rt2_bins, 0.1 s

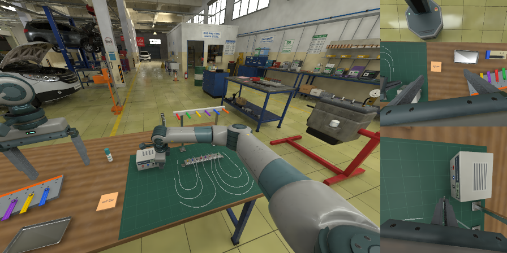R 703 -132 46, 25 1 -97, 91 -35 23, 6. L 608 210 284, 0 0 -100, 0 100 0, 128. Camera 138 -39 620, 78 -38 -49, -44 -90 0

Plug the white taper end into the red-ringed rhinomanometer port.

0 129 136 128 133 132 97 255 128 128 128 128 128 128 0
